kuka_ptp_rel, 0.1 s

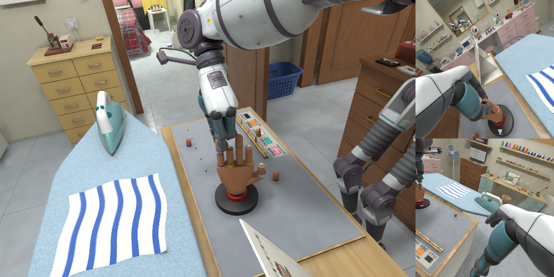R joints 76 76 -43 113 -94 64 -156, 662 -364 267, -6 25 -97, 97 24 0, 119, tips 21 -14 152, 30 130 154, 6 130 154. L joints 133 25 -122 87 91 -104 151, 771 198 209, -1 4 -100, 12 -99 -4, 3, tips 21 -41 153, 24 -72 155, 9 -56 79. Torso joints 477. Camera 872 661 573, -13 -79 -60, -97 22 -10

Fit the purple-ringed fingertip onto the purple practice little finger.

L: PTP_REL {A1 0.01, A2 0.23, A3 -0.02, A4 0.41, A5 -0.53, A6 0.40, A7 -0.24}
L: GRIP(0.0)
L: SET_thumb({thumb_x 1.6, thumb_y 0.2, thumb_z 0.7})
